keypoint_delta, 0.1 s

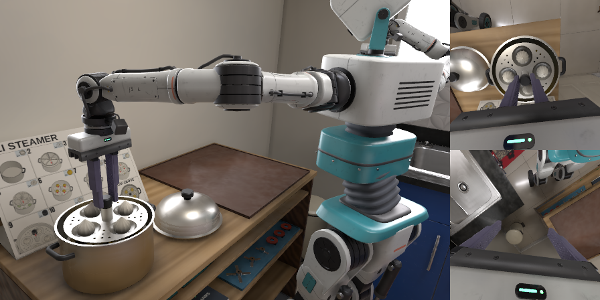R 610 162 1335, 0 100 0, -98 0 -20, 128. L -261 372 671, 0 100 0, -56 0 -83, 29. Base. Camera 558, 2 33 94, 100 -5 0

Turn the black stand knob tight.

R499500500 L499501503488500519512500479 B500500500
